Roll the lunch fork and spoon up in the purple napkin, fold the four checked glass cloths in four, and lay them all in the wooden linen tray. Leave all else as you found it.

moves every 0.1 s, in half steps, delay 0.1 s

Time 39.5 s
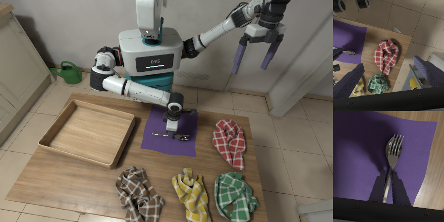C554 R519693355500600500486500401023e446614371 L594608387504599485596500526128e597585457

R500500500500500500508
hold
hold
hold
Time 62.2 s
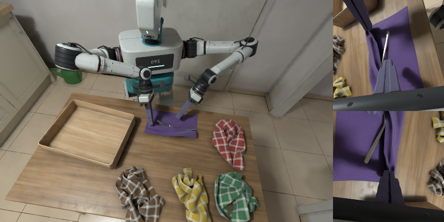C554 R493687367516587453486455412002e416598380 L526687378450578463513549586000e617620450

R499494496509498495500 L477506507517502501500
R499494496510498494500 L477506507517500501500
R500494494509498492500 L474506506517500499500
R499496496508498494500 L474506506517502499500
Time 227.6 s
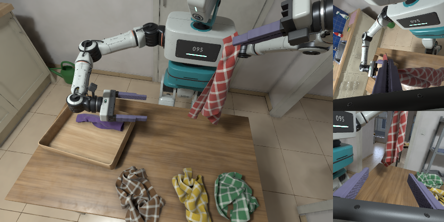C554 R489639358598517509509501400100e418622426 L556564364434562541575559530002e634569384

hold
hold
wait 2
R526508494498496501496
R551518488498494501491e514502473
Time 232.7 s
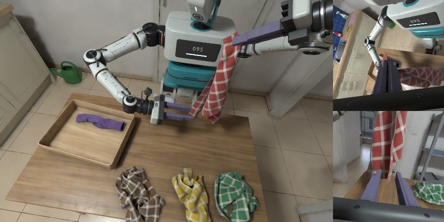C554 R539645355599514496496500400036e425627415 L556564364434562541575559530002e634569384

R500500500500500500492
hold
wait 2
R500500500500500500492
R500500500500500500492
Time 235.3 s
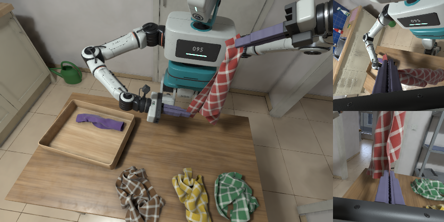C554 R534643354597522495494501400002e422621418 L559565361432562539574556538002e637570385

R459484495504502520500e491454511 L517512480509484495500
R456482495503502521500e493454511 L519514479509484492500
R455480494502502524500e497454508 L520518478511482491500
R454478492502502524500 L519522476512480492500
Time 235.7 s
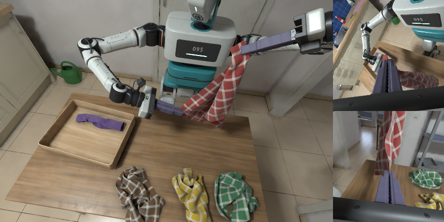C554 R524639353593537494493502400002e421611420 L563568357431563536571549551002e640571386

R457476492502502524500 L518524474512480492500
R457474492504502526500 L516526476512478492500
R455474494502502527500 L515530474512478492500
R457472492502502527500 L516534473512478492500
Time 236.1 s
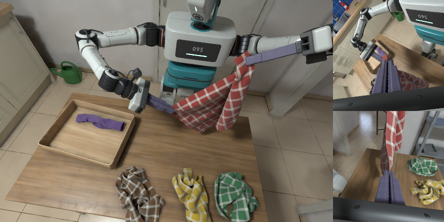C554 R514634351584554494491502400002e421603421 L567574352429563530563540566002e644573387

R457472492504502526500 L514536473513478494500
R459474492505502527500 L512538474513478491500
R461474491503504529500 L511540472513478491500
R464472491502504527500 L508542475512478492500e516508507
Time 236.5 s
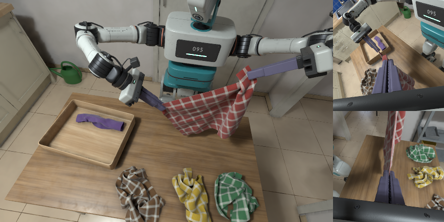C554 R505628350571571494489503401002e424595419 L570582346428565525553529580002e648576387

R465472493502502527500 L506546474512478492500e516508507
R468474493504502526500 L505546475512478492500e514510504
R469476492504502526500 L503548476512480492500e511510501
R472476492502502524500 L502546477512480492500
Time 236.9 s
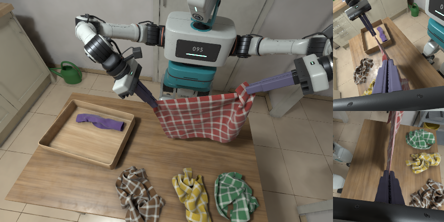C554 R497622348555583494487502401002e430586416 L571592340428567519540518590002e651578388

R475476492501502523500 L500544479510480494500
R478478493501502523500 L499544480510482494500
R481478493503502521500 L499544480510484494500
R482480491501502520500 L497540481509484495500
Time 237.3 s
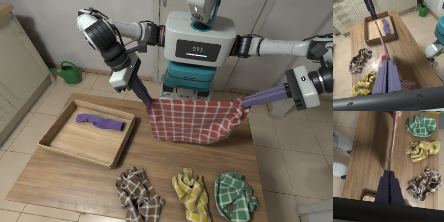C554 R492616346540592495485501401002e436580413 L570602335429569515528508596002e652581388

R484482493503502519500e529470494 L496536483508486494500
R486484496501502517500 L497534484508488494500
R489486496502502514500 L498528488506488495500
R493492498 L502516493
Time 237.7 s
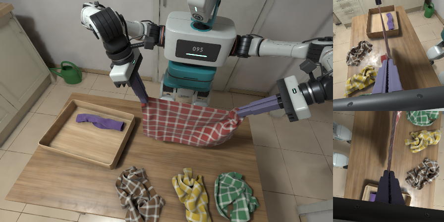C554 R490612345528596496484500401002e442574411 L569610332430570512518501598002e653582387

hold
L503500497
hold
hold
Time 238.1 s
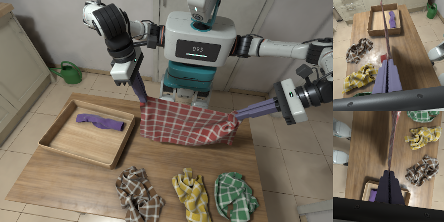C554 R489612345526597496483500401002e442574411 L568612331430570511516500599002e653582387

hold
hold
hold
hold
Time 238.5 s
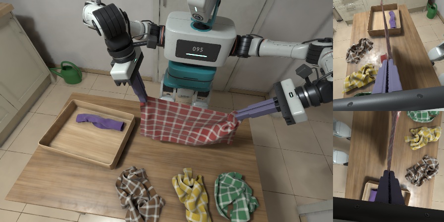C554 R489612345526597496483500401002e442574411 L568612331430570511516500599002e653582387

hold
hold
hold
hold
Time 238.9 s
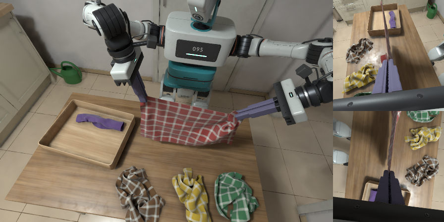C554 R489612345526597496483500401002e442574411 L568612331430570511516500599002e653582387

R498518494 L502518493
R498536488 L501536489e499506496
R497544487 L500542487
R498542491 L499540493
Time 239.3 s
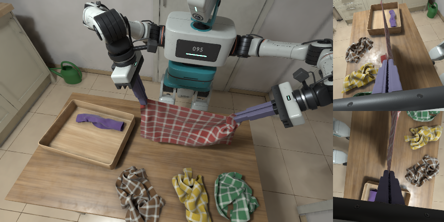C554 R489617343525597496483501401002e441576410 L568617330430570511516500599002e653584386

R500540500 L502540499
R502540506 L502540506
R502538512 L503538513
R503536519 L506534519502500499500
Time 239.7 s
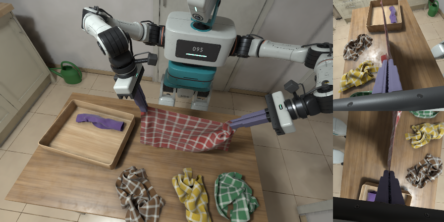C554 R489625343525597496483500401002e438580410 L568625330430571511516500599002e655588386

R505534525502500499500 L508532525
R506534529504500499500 L508532528502500499500
R506532532 L507532530504500499500
R504530533504500499500e481506518 L507530533e519504516
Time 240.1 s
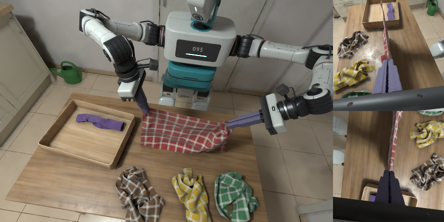C554 R491633349525597498483502401002e434582413 L569633336430571512516499599002e660591389

R504530536 L507528533504500499500
R506530535503500497500 L509528535
R506530535504500499500 L509530535503502497500
R506530535504500499500 L507528533503502497500
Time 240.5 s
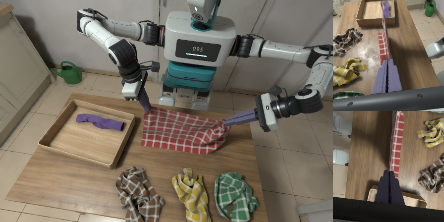C554 R491638355526597499483504401002e431584416 L570639342430570513515496599002e664592392

R506530535 L507528533504500499500
R507530536504500499500 L509530535
R507528536 L509530535
R506528535504500499500 L507530533504502499500
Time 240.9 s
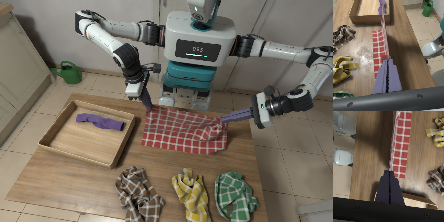C554 R493645363526597502483506402002e427587420 L571646351431570515515494599002e669596397

R506530535506500498500 L507528533
R506530535 L509528532504500499500
R507530536504500499500e487508516 L509530532504500499500
R507530536506500498500e490508513 L507530533506500498500
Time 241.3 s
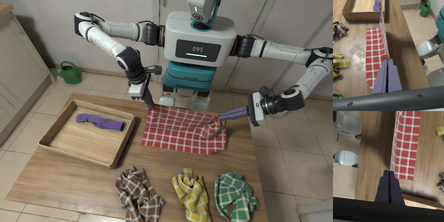C554 R494652371526596504483509402002e424589422 L572652358431570518516491598002e672599400

R507528536506500498500e489510512 L507530533e506502513
R507528536506500498500 L507530533504502499500e508502512
R507528536506500498500 L507530533506502498500e508510509
R507530536506500498500 L509532532
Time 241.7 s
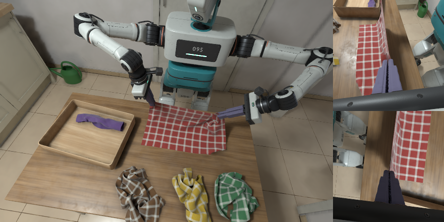C554 R495658378527596508484513402002e422592424 L574659365431570521516487598002e674601403

R507530536507500499500 L509530532504500499500
R507528536 L507530533506500498500
R506528535504500499500 L507532533506500498500e512524514
R506530537506500498500 L507530530504500499500
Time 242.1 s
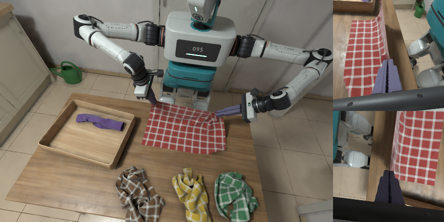C554 R497663385527595511484516403002e421594426 L575665372432570523515483597002e676604405

R507530536506500498500 L509530532504502499500
R507526533506500498500 L507528530504502499500
R504516520504500499500 L504518517503500497500
R501506510 L502506506
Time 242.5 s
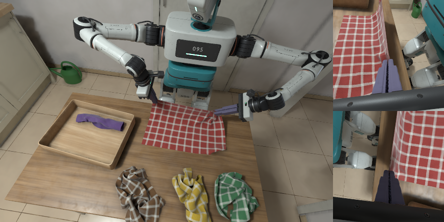C554 R498670392529595515484520403002e419597427 L576672379432569525516480597002e678608409

hold
hold
hold
hold
L500500500502504490500
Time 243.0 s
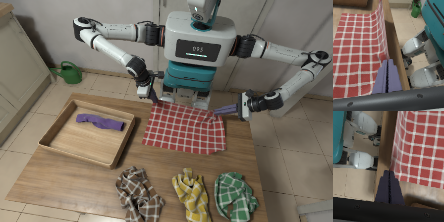C554 R498670393529595516484521404002e419597427 L576672379433569526516480597002e678608408

L500502500504508480500
L497502500505508478500
L497500500505508478500
L500500500503508476500
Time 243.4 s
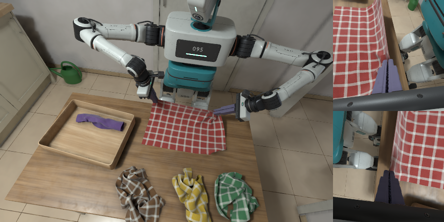C554 R498670393529595516484521404002e419597427 L576673380442576530517475595002e674604402

L500500500505508475500
L498500501506508476500
L498500501505508478500e458466463
L498500501505508478500
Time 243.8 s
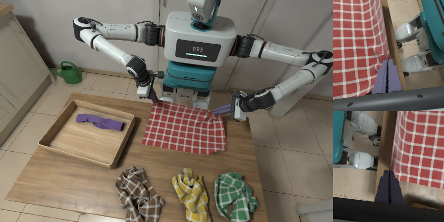C554 R498670393529595516484521404002e419597427 L575673380460584537518467593002e663596390

L498500501505508478500
L499500498505508478500
L500498500505508478500
L500498500505508478500
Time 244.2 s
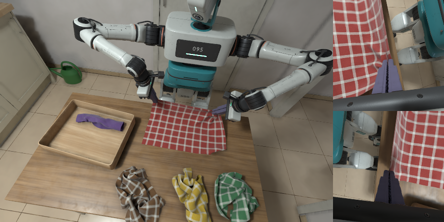C554 R498670393529595516484521404002e419597427 L575673380477588542517461590002e653591383

L500498500505508478500
L498498501506508476500
L498498501506508476500
L500498500505510478500e439482478
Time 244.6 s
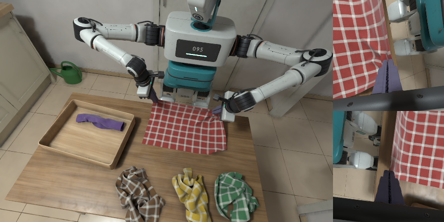C554 R498670393529595516484521404002e419597427 L574672380495588547515454588002e641587377

L500496500504508480500
L499498498502504487500
hold
hold
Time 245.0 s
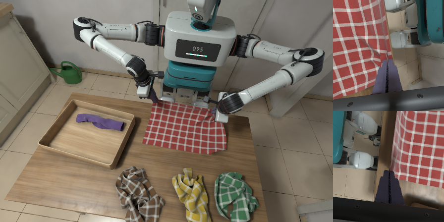C554 R498670393529595516484521404002e419597427 L574672380508587549514450586002e633585374

hold
hold
L500500500500502500523
hold
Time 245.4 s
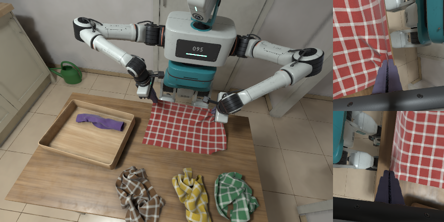C554 R498670393529595516484521404002e419597427 L574672380508587549514450586002e633585374

hold
hold
hold
hold
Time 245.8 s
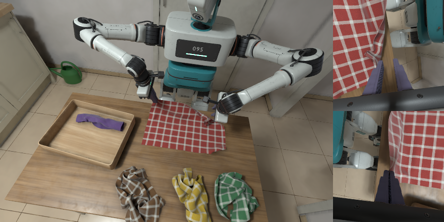C554 R498670393529595516484521404002e419597427 L574672380508587549514450586025e633585374

hold
hold
L503498500
L513488500494498502503
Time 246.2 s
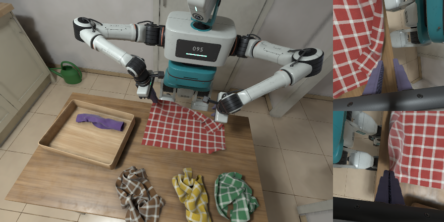C554 R498670393529595516484521404002e419597427 L574672380508587549514450586025e633585374

L524480498487496506504
L530476501484496509500
L530476501485498510504
L533480501485498510500
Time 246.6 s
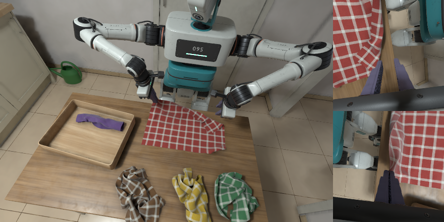C554 R498670393529594516484521404002e419597427 L580667380502592539515461591032e645582382

L534482503484498509500
L534484506484498509500
L533486508484498509504
L533488508483498511500
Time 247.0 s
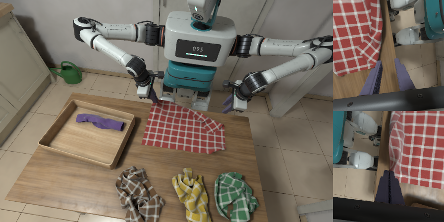C554 R498670393529594516484521404002e419597428 L588663381494596527516475595036e659582393

L531490508485498510500e561534550
L520494504491500505500e535528528
L506498500497500500500
L500500500
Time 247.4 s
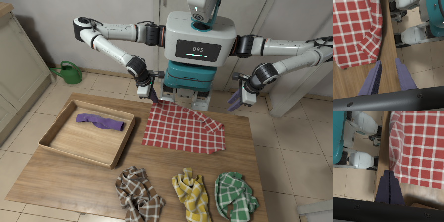C554 R498670393529595516484521404002e419597428 L592662382489598519516483597036e668587400

hold
hold
hold
hold
hold
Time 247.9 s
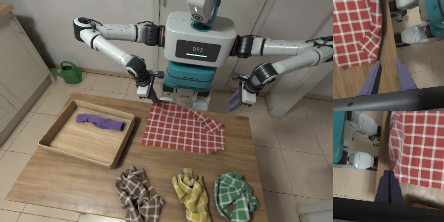C554 R498670393529595516484521404002e419597428 L592662382489598519516483597036e667587400

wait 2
L470496502499500508500
L440492507499498517500
L431490509500496518500
L431490509501498520500
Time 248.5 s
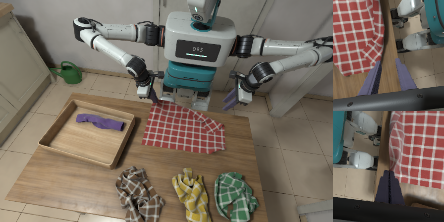C554 R498670393529595516484521404002e419597427 L584661383482597518516485597036e666587398

L431488506500498521500e486492486
L431488506500498521500
R500500500 L433490507500496521500
L433492507500496518500
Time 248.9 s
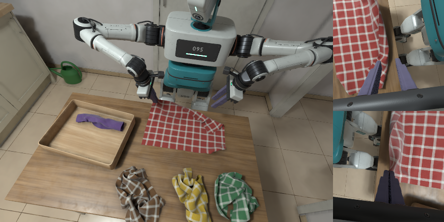C554 R498670393529595516484521404002e419597427 L567658384465592518516487598036e661585393

L433492507500498518500
L431492506500498521500e480498483
L433496505501498520500
L434500506500498518500
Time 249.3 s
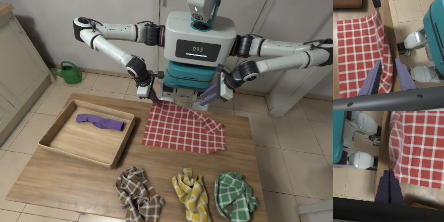C554 R498670393529595516484521404002e419597427 L552657386453586517516489598036e656585388

L434504506500498516500
L434508506500498516500
L434510503501498517500
L437512503501498517500e462504474
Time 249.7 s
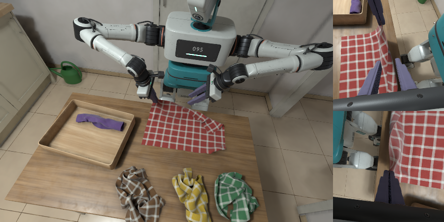C554 R498670393529595516484521404002e419597427 L537658387443580517516491598036e648586382

L440516504500498516500
L443522507500498513500
L447528508502498509500
R500500500502500499500 L454530508
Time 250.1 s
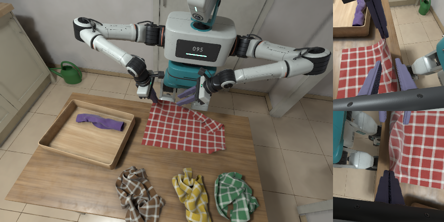C554 R498670393529595516484521404002e419597427 L524663388436574517516491598036e638586376

L474520504
L493506501
hold
L500500500
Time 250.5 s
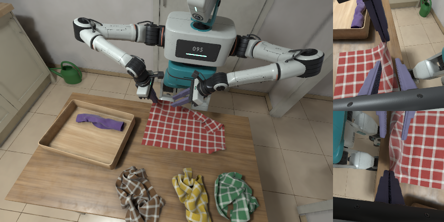C554 R498670393529594516484521404002e419597427 L520665389435574517516491598036e633586374

hold
hold
hold
hold
hold
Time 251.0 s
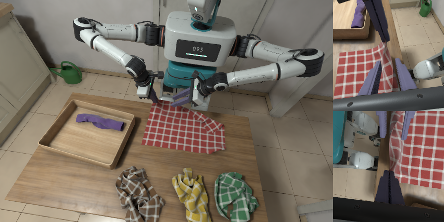C554 R498670393529594516484521404002e419597427 L520666389435574517516491598036e633586374

hold
hold
hold
hold
L497512505
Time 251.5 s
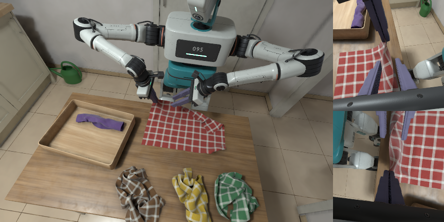C554 R498670393529594516484521404002e419597427 L520666389435574517516491598036e633586374

L491522511500500500497
L484524509
L480524504
L477522504
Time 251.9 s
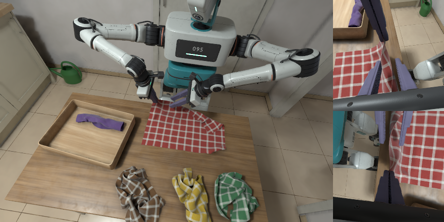C554 R498670393529594516484521404002e419597427 L517671391435574517516491598035e627585372

L477522504
L477520504498500501497
L480520504
L488512502500500500500
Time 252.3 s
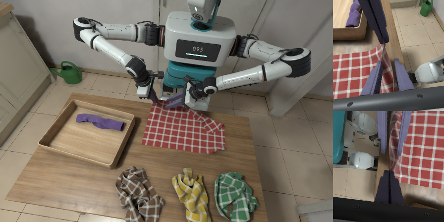C554 R498670393529594516484521404002e419597427 L512675392435574517516492598030e618584371

hold
hold
L500498500500500500497
hold
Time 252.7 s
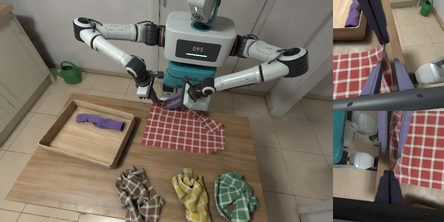C554 R498670393529594516484521404002e419597427 L512676392435574517516491598027e617584371

L500500500500500500497
hold
L500500500500500500497
hold
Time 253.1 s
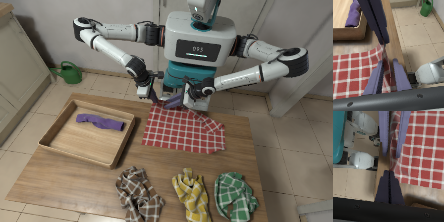C554 R498670393529594516484521404002e419597427 L512676391435574517516491598021e617584371

L500500500500500500497
hold
L500500500500500500497
hold
